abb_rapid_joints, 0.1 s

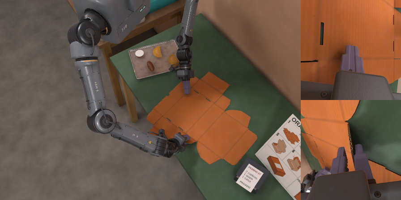R joints 42 39 -86 65 -29 23 115, 461 -158 42, 10 72 -68, -9 -68 -73, 16. L joints 19 46 -95 92 20 -6 86, 308 103 20, 48 -62 -62, -24 -77 59, 0. Torso joints 587. Base. Camera 823 -812 1618, -35 40 -85, 82 57 -7
T_ROB_R: MoveAbsJ [42.2,39.2,-86.3,65.1,-28.7,22.9,115.4], vmax, fine, tool0;
T_ROB_R: g_MoveTo 16.3;
T_ROB_L: MoveAbsJ [19.2,45.9,-94.9,92.1,19.6,-6.0,86.0], vmax, fine, tool0;
T_ROB_L: g_MoveTo 0.0;
Set_torso [587.1];
Set_base [0.0,0.0,0.0];

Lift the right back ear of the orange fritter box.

T_ROB_R: MoveAbsJ [42.2,40.4,-86.4,68.0,-28.2,19.9,114.8], vmax, fine, tool0;
T_ROB_R: g_MoveTo 9.3;
T_ROB_L: MoveAbsJ [19.1,45.2,-95.0,91.2,19.2,-6.4,86.2], vmax, fine, tool0;
T_ROB_L: g_MoveTo 0.2;
Set_base [-0.1,0.1,0.0];
